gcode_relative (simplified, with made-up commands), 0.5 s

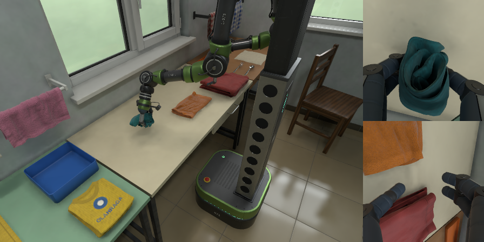R 349 -130 286, 59 0 -81, 81 -1 59, 55, tips 0 -37 145, 12 35 146, -12 35 146. L 413 394 252, 10 -1 -99, -28 96 -4, 24, tips 0 21 145, 12 -20 146, -12 -20 146. Base. Camera -282 1031 979, 46 -64 -62, -82 -57 -3

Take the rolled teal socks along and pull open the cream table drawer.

T1 G91 G1 X-0.3 Y0.0 Z0.1 A0.0 B0.0 C0.0 S55.3
T2 G91 G1 X-18.3 Y-51.8 Z38.2 A0.6 B-9.6 C0.0 S18.8
T2 M100 (thumb) 0.0 -0.3 0.4
T2 M100 (index) 0.0 -0.8 -0.3
T2 M100 (middle) 0.0 0.1 0.0
